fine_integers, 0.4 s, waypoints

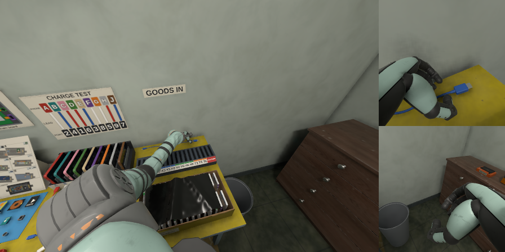R 381 -285 1014, 2 57 -82, 100 -3 0, 14, tips 14 21 91, 14 58 92, 6 37 62. L 556 521 829, 47 -32 -82, -57 -82 0, 16, tips 14 -19 91, 14 -58 92, 5 -37 62. Base. Head 43 35. Camera 85 60 1462, 56 56 -61, 69 -73 -4
38129,-28467,101431,-19097,-18480,-5973,1351,1435,2122,9088,1412,5772,9166,558,3693,6218,55648,52130,82870,27085,-8490,8580,1626,1365,-1856,9074,1408,-5781,9183,513,-3704,6234,0,0,0,7577,6176

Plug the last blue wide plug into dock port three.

38140,-28460,101427,-19097,-18481,-5974,1355,1425,2130,9087,1409,5839,9168,559,3694,6229,58053,51034,79825,26280,-9797,8328,1274,1419,-2069,9029,1432,-5692,9131,513,-3604,6235,-8,-2,-2,7574,6177
